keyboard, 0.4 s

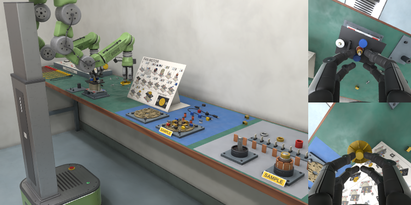R -173 489 2022, -1 100 0, 7 0 100, 16, tips 19 -15 146, 18 16 146, -18 9 144, -18 -8 144. L -413 502 2210, 0 100 -1, -85 1 52, 19, tips 18 18 147, 18 -18 147, -18 -17 147, -18 17 146. Base. Camera 641, 0 30 95, 100 2 0

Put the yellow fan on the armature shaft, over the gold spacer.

R> a16 r3 w13 q3 x14 L> r18 w3 q2 ring 0 1 0
